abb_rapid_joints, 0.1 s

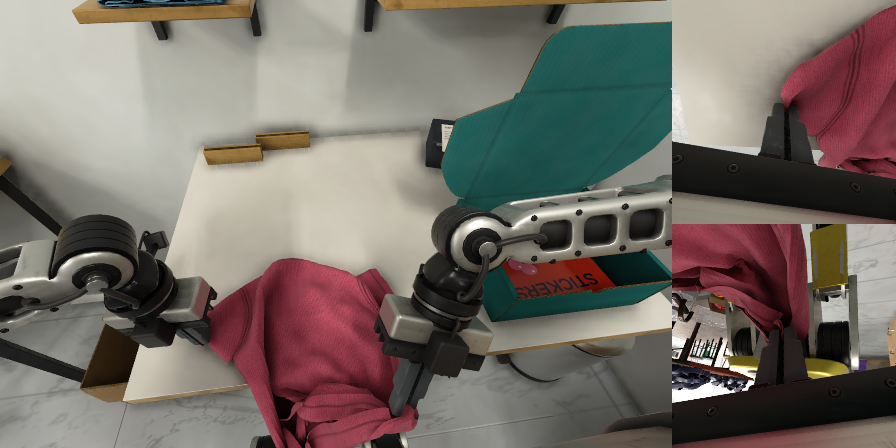R joints 70 54 -99 136 -78 66 81, 161 -96 855, -54 35 -77, -21 -94 -28, 3. L joints 46 56 -69 130 -113 87 64, 293 172 807, -6 -12 -99, -7 -99 12, 3. Torso joints 380. Base. Head -8 50. Camera 116 -11 1248, 64 -9 -77, -14 -99 0
T_ROB_R: MoveAbsJ [70.3,53.5,-98.8,135.7,-77.7,66.0,81.1], vmax, fine, tool0;
T_ROB_R: g_MoveTo 3.1;
T_ROB_L: MoveAbsJ [45.7,56.3,-68.5,130.3,-112.9,86.9,64.4], vmax, fine, tool0;
T_ROB_L: g_MoveTo 2.5;
Set_torso [379.8];
Set_base [0.0,0.0,0.0];
Set_head [-8.0,50.1];

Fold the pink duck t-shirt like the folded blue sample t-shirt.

T_ROB_R: MoveAbsJ [69.3,53.3,-99.3,134.8,-78.8,65.5,80.3], vmax, fine, tool0;
T_ROB_R: g_MoveTo 0.0;
T_ROB_L: MoveAbsJ [45.6,57.7,-67.3,128.9,-112.1,85.5,64.7], vmax, fine, tool0;
T_ROB_L: g_MoveTo 0.0;
Set_base [-0.2,0.0,0.0];
